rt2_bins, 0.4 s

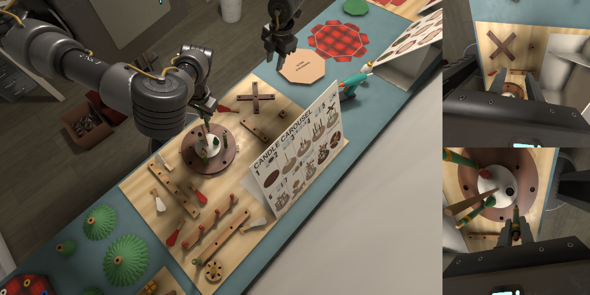R 331 -17 149, 0 0 -100, -99 -14 0, 16. L 450 240 280, 0 0 -100, 96 -28 0, 40. Base. Camera 712 -303 877, -31 28 -91, 77 63 -7

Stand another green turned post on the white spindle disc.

0 127 128 123 128 128 128 254 128 128 128 128 128 128 163 128 128 128
